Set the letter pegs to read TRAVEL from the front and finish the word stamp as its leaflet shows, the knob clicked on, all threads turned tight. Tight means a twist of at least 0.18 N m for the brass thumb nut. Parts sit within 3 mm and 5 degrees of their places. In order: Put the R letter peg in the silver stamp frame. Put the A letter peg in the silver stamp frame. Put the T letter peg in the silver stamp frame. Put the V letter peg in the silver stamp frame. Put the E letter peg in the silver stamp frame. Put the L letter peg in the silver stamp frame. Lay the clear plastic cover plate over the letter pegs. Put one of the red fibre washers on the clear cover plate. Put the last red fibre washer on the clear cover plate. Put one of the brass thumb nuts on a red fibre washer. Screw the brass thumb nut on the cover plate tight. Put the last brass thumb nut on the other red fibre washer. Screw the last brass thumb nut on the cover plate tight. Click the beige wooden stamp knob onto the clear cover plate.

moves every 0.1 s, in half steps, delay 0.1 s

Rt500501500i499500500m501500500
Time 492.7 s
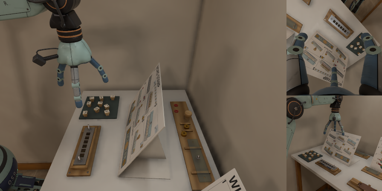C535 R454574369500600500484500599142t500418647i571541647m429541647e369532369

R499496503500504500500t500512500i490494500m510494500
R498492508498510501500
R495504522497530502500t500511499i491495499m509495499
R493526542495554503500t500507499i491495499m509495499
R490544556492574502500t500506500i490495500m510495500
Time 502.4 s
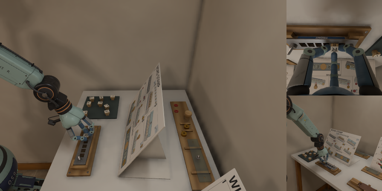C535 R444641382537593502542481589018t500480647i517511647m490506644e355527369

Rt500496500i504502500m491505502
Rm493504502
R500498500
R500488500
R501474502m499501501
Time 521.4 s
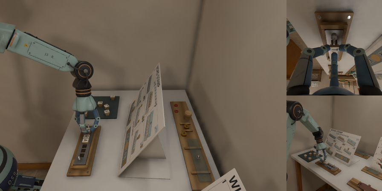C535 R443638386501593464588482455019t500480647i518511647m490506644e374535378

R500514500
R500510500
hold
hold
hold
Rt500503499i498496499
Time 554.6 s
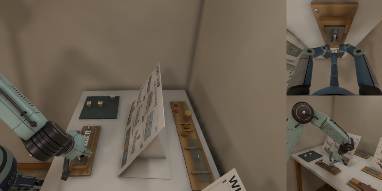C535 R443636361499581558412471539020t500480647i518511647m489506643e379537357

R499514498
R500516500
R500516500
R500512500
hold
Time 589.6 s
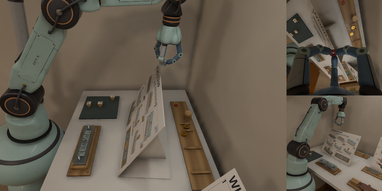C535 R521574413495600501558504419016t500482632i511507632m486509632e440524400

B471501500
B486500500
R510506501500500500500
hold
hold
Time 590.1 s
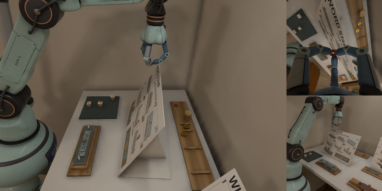C535 R511574411496600501558504419016t500482632i511507632m486509632e428523398

hold
hold
hold
R493504493
R481510484500498500500t500503498i497499498m505496496
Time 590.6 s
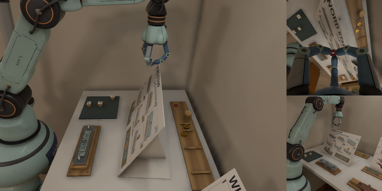C535 R511574411496600501558504419016t500482632i511507632m486509632e428523398

R462524469500496500500
R448536457500494500500
R437546447500492500500t500503499i497499499m505496497
R430552440500492500500i497498498
R427554439500492500500
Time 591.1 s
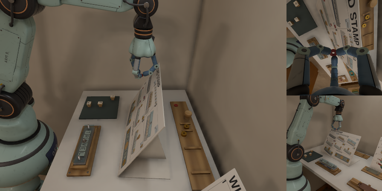C535 R498583401496600501562504422016t500482633i512507633m486508632e416516395

R426554437500492500500t500504498i496498498
R427554439498492501500
R428556441498492501500
R431558441498492501500
R427558439498492501500
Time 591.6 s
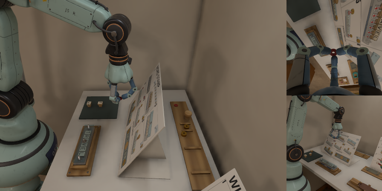C535 R478598384496600501568504427015t500482633i512507633m487508632e400510392

R430558440500492500500
R430562440500492500500
R431562441498492501500
R429562442498492501500
R432560443498492501500
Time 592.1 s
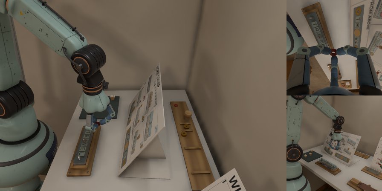C535 R459615367496600501573504432015t500483633i512507633m487508632e392508392

R436558446498492501500i495497497m504498498
R446552454498494501500
R459546464498496501500
R474544476498496501500
R485540488
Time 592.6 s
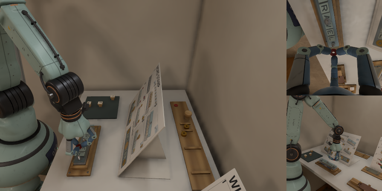C535 R445630355496600501577504436015t500483633i512507633m487508632e394508391

R493534497
R497528499
R500516500
hold
hold
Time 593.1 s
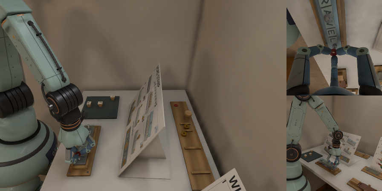C535 R443637354495600500578504437015t500483633i512507633m487508632e399510388

R501506497
R502510496t500503498i495496496m504499498
R502514496
R501514497
R500516500i497497496
R500518500t500502499i497498497m503500499
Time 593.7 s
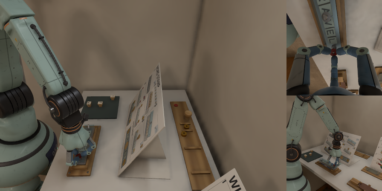C535 R444640353495600500578504437015t500482633i512507633m487508632e402511386

R500512500
hold
Ri496497498
hold
Ri497498498m501499499
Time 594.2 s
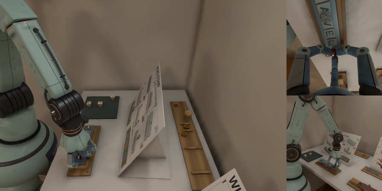C535 R444642353495600500578504437016t500482633i512507632m487509632e404511385

Rt500501499i499499499
Rt500499500i501501500m499500500
Rt500497500i503502500m497502500
Rt500494500i505503500m495503500
Rt500494500i508505500m493503500
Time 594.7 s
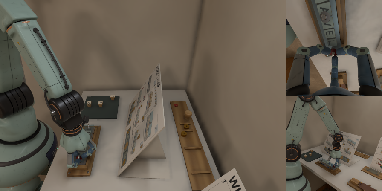C535 R444642353495600500578504437017t500481633i513507632m487510632e404511385

Rm494502500
hold
hold
hold
R500498500i501500500
R500488500
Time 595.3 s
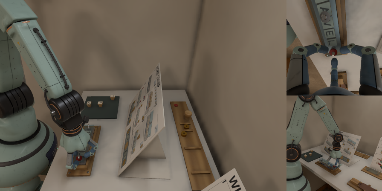C535 R444642353495600500578504437033t500475633i521512632m479513632e404511385

R501472502
R511450510
R523432521
R540426539
R555428555
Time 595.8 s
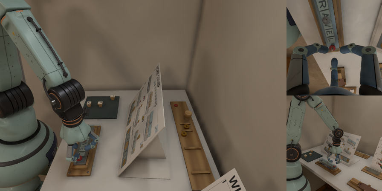C535 R446632356496600500578503437033t500475633i521512632m479513632e396509390

R565430563
R566434565
R566432565
R566432565503502498500
R567434567
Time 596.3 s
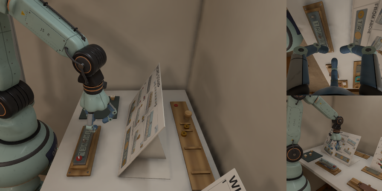C535 R462612372495600499578503437033t500475633i521512632m479513632e392508393

R567434567
R570434567
R568438564
R569438566
R568440569
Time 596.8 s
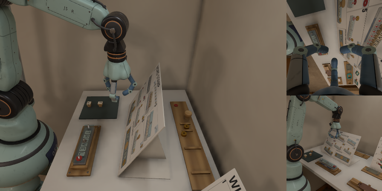C535 R480594390496600500577503436033t500475633i521512632m479513632e399510392

R569440570504500500500
R571440569
R572438568
R570442567
R566446565
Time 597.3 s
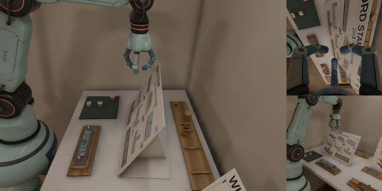C535 R499577409496600502577504436033t500475633i521512632m479513632e415516396

R558454556
R544468541
R527482525
R512494512
R504500502
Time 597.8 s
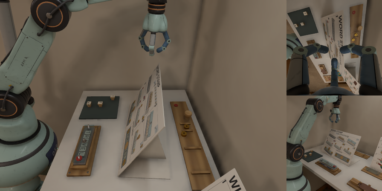C535 R511566422496600502577504436033t500475633i521512632m479513632e432527402

hold
hold
hold
hold
B505499500
B516498500
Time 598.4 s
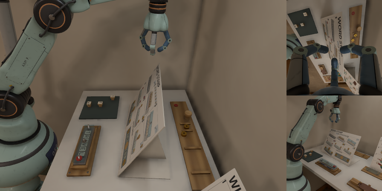C535 R512566422496600502577504436033t500475633i521512632m479513632e433527402

B529496500
R510504501500502500500 B535495500
R507504500 B530496499
hold
hold
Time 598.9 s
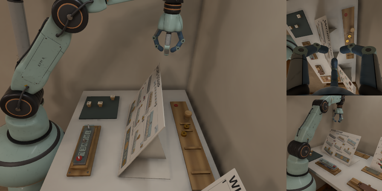C535 R527566422496600503576504436033t500475633i521512632m479513632e446527403

hold
hold
hold
hold
hold
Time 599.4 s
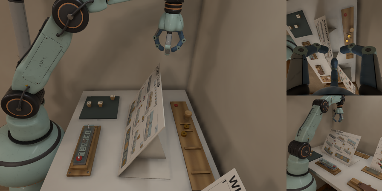C535 R526566422497600503576504435033t500475633i521512632m479513632e446527403

hold
hold
hold
R505506504
R512516509
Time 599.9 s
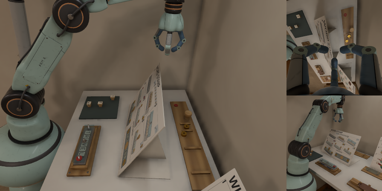C535 R526566422497600503576504435033t500475633i521512632m479513632e446527403

R526538515
R537558522
R546572528
R549580531
R550588532
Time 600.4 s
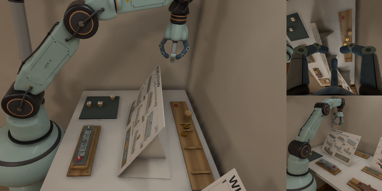C535 R533577427496600502576504435033t500475633i521512632m479513632e453534405

R545588531
R539590530
R535594530
R525596529
R518598529502500499500
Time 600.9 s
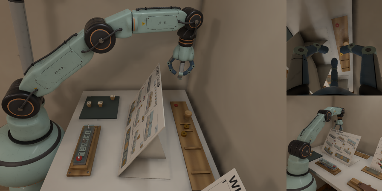C535 R545602435496600502576504435033t500475633i521512632m479513632e464548411

R512598528
R507600526
R503598524501500497500
R504592521
R502576515
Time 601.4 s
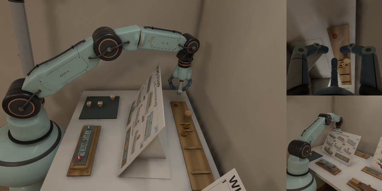C535 R548629443497600503576504435033t500475633i521512632m479513632e468556415

R502562511
R500546504
R500528500
R499516498
hold
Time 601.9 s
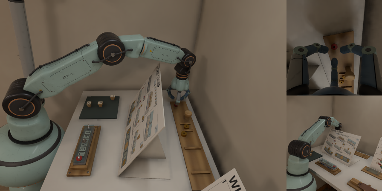C535 R549644445497600503576504435033t500475633i521512632m479513632e470561416

hold
hold
R500506500
R500516500
R500524500
R500528500
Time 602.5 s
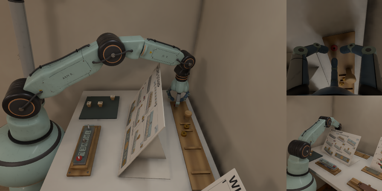C535 R549646445497600503576504435033t500475633i521512632m479513632e471562416

R500526500
R500518500
R500510500
hold
hold
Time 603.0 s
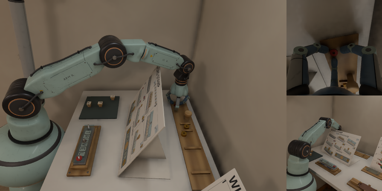C535 R549652445497600503576504435033t500475633i521512632m479512632e471564417

Rt500506500i496498501m504498501
hold
Ri496498500m504497500
Rt500504500i495498500m504497500
Ri495498500m504497500
Rt500503499i496498500m504497500
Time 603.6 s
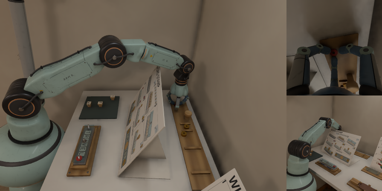C535 R549652445498600503576504435023t500481633i518510633m483510632e471564417

Rt500504499i496497500m504498500
Rt500504500i496497500m504498500
Rt500499500i499500500m501500500
Rt500501498i497498497m503498497
Rt500502497i495497496m505497496
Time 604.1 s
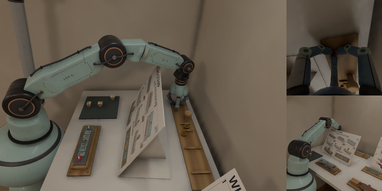C535 R549651445498600503576504435016t500484633i514508633m486508633e471564417

Ri496497497
Ri496498498m504498498
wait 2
R500488500
R498472501
R498448501
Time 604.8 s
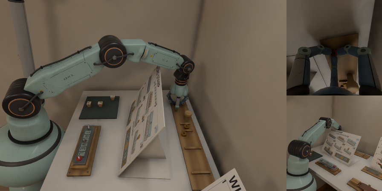C535 R549651445497600503576504435016t500484632i514508632m486508632e471564417

R497426502
R495406503
R492396502
R488392503
R483390503
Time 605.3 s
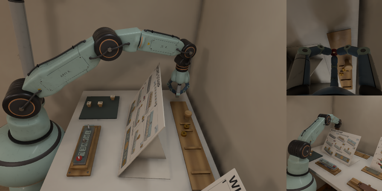C535 R547630446498600503576504436016t500484632i514508632m487508632e467555416

R478394502
R471394502501498502500
R461396501
R451400500
R442404498
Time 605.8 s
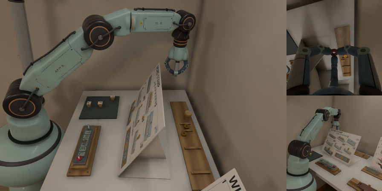C535 R540601446498600504577504436016t500484632i514508632m487508632e460544414

R439408496
R440418495
R446428496
R461448498
R477470498m504496498
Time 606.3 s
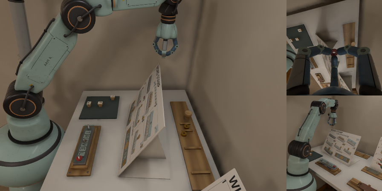C535 R525577445498600504577504436016t500484632i514508632m487508632e446529411

R492490498
hold
hold
hold
B500497500
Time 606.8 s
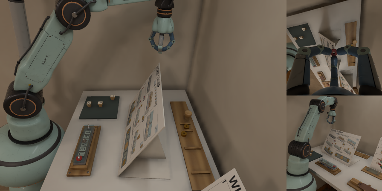C535 R521574445497600504577505436016t500484632i513508632m486508633e444527410

B499492500
B498486500
B498481500
B497476500
B497472500
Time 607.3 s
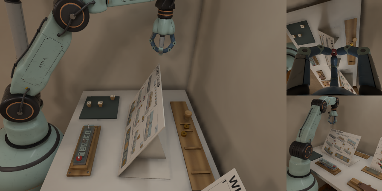C535 R522574438497600504577504436016t500484632i513508632m486508633e444527405

B497469500
Rt500503499i497497498m504496496 B496467500
R500500500 B496465500
B496464500
B496463501
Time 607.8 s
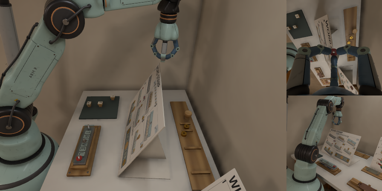C535 R522574421497600504577504436016t500483633i514507632m487507632e445527388

B496465501
B496466500
B496469500
B497473500
B497478500
